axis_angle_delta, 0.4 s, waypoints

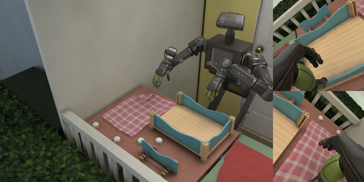R 504 -196 221, 0 0 -100, 100 0 0, 96, tips 15 -12 123, 21 106 124, 4 106 125, -13 107 122, -28 104 102. L 435 139 232, -4 -8 -100, -100 -5 5, 32, tips 15 -23 124, 24 -71 125, 6 -70 125, -10 -40 66, -21 -39 59. Base. Camera 1693 849 1281, -54 -61 -58, -71 70 -6

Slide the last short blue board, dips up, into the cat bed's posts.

right position: 0.3 0.0 -0.2; rotation: 0.27 0.96 -0.03 0.2
left position: 0.3 0.0 -0.1; rotation: 0.65 -0.76 0.00 0.6; gripper: 3.2; thumb: 0.0 0.1 0.0; index: 0.0 -0.1 0.0; middle: 0.0 0.0 0.0; ring: 0.0 0.0 0.0; little: 0.0 0.0 0.0
base: 5.8 -0.7 0.0
